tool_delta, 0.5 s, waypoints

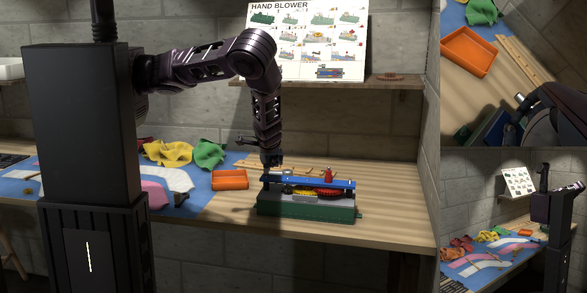R 122 475 1251, 0 100 0, 22 0 98, 5, tips 15 26 90, 15 50 91, 5 38 52, -8 35 47, -18 36 43. Base. Camera 579, -1 29 96, 100 4 0

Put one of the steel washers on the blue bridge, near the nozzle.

R500500506500500500501t500499500i500501500m500500500r500499500l500500500 B500500500
